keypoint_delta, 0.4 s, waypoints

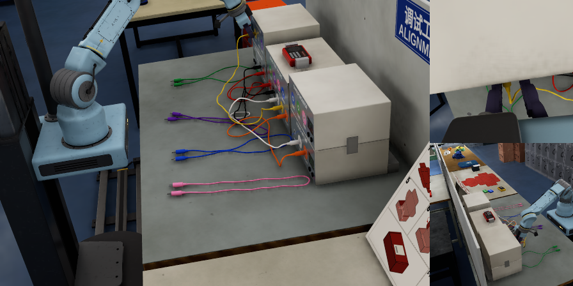R 48 721 2002, 39 92 6, 12 1 -99, 24. Base. Camera 889, -6 51 86, 99 11 0

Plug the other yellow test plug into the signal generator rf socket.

R487487495501500499501500499
